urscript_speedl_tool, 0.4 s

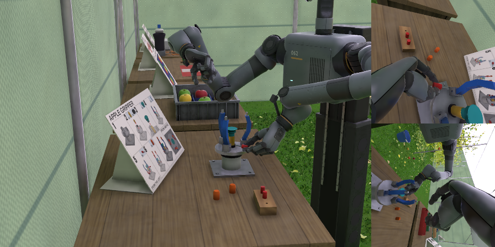R 56 334 1629, -8 68 -73, 95 -18 -27, 16, tips 16 24 123, 26 69 125, 6 44 75, -13 40 66. L 207 546 1480, -75 49 44, 16 -51 84, 0, tips 17 -36 123, 25 -59 124, 6 -45 64, -14 -43 56. Base. Camera 1510, -1 29 96, 100 2 0

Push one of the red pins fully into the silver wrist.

speedl(in_tool([0.000, 0.000, 0.000, 0.00, 0.00, 0.00]), a=5) # right
rq_move(213) # right
set_thumb([0.000, 0.000, 0.000]) # right
set_index([0.000, 0.000, 0.000]) # right
set_middle([0.000, 0.000, 0.000]) # right
set_ring([0.000, 0.000, 0.000]) # right
speedl(in_tool([-0.006, -0.005, 0.027, 0.00, 0.02, 0.00]), a=5) # left
rq_move(255) # left
set_thumb([0.000, 0.000, 0.000]) # left
set_index([0.000, 0.000, 0.000]) # left
set_middle([0.000, 0.000, 0.000]) # left
set_ring([0.000, 0.000, 0.000]) # left
set_base([0.000, 0.000, 0.000])
